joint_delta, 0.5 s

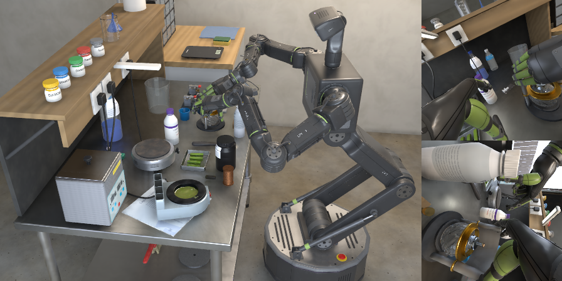R joints 92 48 -92 128 33 -67 12, 519 -137 929, 70 -38 -61, 48 88 0, 96, tips 16 -21 119, 22 113 120, 4 109 125, -12 102 123, -28 104 103. L joints 65 31 -53 115 42 -76 56, 522 26 937, 20 -32 -93, -92 26 -28, 96, tips 15 12 123, 23 -105 124, 6 -107 125, -10 -41 66, -21 -39 60. Torso joints 299. Base. Camera 528 1748 1873, -1 -85 -52, -100 2 -2

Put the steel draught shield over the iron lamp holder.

R495498498498494500502500t498516504i498482505m500484502r501499500l500500500 L500500500499500500500500t500501500i500500501m500500500r500500499l500500500 B500500500
